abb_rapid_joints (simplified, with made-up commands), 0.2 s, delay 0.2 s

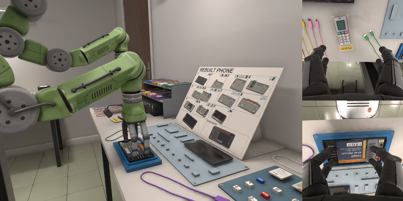R joints -15 -22 30 102 131 138 54, 365 -105 37, 1 7 -100, 1 100 7, 89, tips 19 -53 147, 18 52 147, -18 52 147, -18 -53 146. L joints 15 -32 87 60 65 -154 141, 429 290 173, 0 0 -100, 0 -100 0, 126, tips 18 74 147, 18 -74 147, -18 -74 147, -18 74 147. Torso joints 730. Base. Camera 207 -693 303, 34 92 -19, 93 -36 -5
T_ROB_R: MoveAbsJ [-14.7,-22.3,29.7,102.2,131.4,137.9,54.0], v10, fine, tool0;
T_ROB_R: g_MoveTo 89.4;
T_ROB_R: Set_thumb [18.5,-53.0,146.6];
T_ROB_R: Set_index [18.4,52.4,146.8];
T_ROB_R: Set_middle [-18.4,52.4,146.8];
T_ROB_R: Set_ring [-18.4,-52.6,146.2];
T_ROB_L: MoveAbsJ [14.6,-31.5,87.0,59.8,65.4,-154.2,140.8], v10, fine, tool0;
T_ROB_L: g_MoveTo 126.1;
T_ROB_L: Set_thumb [18.4,74.0,146.6];
T_ROB_L: Set_index [18.4,-74.1,146.5];
T_ROB_L: Set_middle [-18.4,-74.1,146.5];
T_ROB_L: Set_ring [-18.4,74.1,146.5];
Set_torso [729.8];
Set_base [0.0,0.0,0.0];

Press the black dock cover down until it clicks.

T_ROB_R: MoveAbsJ [-20.6,-23.0,34.3,99.1,119.9,144.5,51.9], v150, fine, tool0;
T_ROB_R: g_MoveTo 87.0;
T_ROB_R: Set_thumb [18.5,-51.1,147.3];
T_ROB_R: Set_index [18.4,52.5,146.8];
T_ROB_R: Set_ring [-18.4,-51.7,146.9];
T_ROB_L: MoveAbsJ [14.7,-31.8,87.3,59.8,65.5,-154.4,140.9], v10, fine, tool0;
Set_base [0.2,0.0,0.0];
